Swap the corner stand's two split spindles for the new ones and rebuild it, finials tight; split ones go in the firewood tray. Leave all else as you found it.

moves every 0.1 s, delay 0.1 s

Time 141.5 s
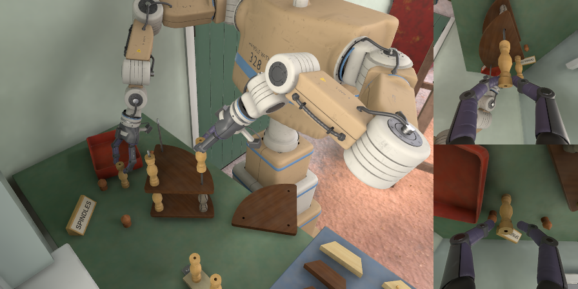C541 R423676426470590470570499429040t500471646i500528646e448581493 L490621395441577525461500408019t500517645i500482646e566576339

L501461502e504467504
L501465501e506470504
L501473501e504479504
L500483501e502490502
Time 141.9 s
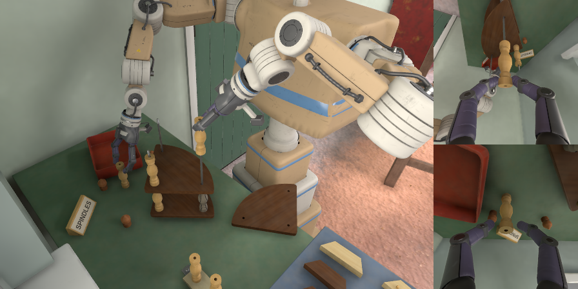C541 R423676427470591470570499429040t500471646i500528646e448581493 L491607396441577525461500408019t500517645i500482646e568563341

L500492501
hold
hold
hold
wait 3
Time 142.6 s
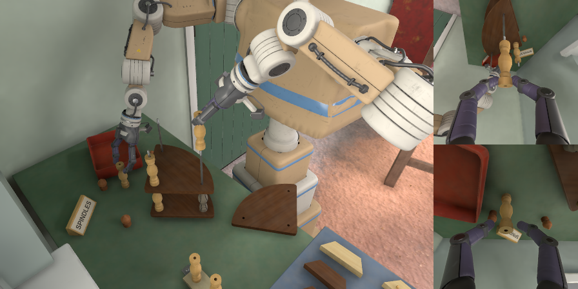C541 R423676426470591470570499429040t500471646i500528646e448581493 L490606396441577525461500408019t500517645i500482646e568562342

L501499502
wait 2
L501499501
R501497502 L502498500
R504488504 L502494498
R508476506 L503491496500499500500
R512464506499498501500 L505495492500498500500
